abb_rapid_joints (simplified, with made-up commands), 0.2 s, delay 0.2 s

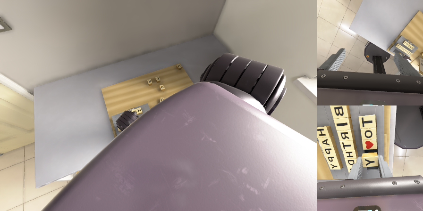R joints -12 22 -45 115 45 -89 121, 315 -117 73, 11 -6 -99, -88 46 -12, 33. L joints 144 15 -140 74 -81 57 130, 545 192 542, 0 0 -100, 0 -100 0, 110. Torso joints 870. Base. Head -50 64. Camera 95 -48 760, 28 -34 -90, -77 -64 0
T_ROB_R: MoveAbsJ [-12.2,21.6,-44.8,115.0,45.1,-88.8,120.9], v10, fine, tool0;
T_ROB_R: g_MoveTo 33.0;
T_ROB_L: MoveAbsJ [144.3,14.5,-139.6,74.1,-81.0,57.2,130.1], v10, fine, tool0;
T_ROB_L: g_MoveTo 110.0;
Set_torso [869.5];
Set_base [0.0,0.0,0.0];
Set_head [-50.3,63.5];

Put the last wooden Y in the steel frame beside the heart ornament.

T_ROB_R: MoveAbsJ [-13.1,20.4,-43.5,113.7,44.8,-87.4,119.7], v30, fine, tool0;
T_ROB_R: g_MoveTo 20.0;
Set_base [0.1,0.1,0.0];
Set_head [-50.1,63.5];
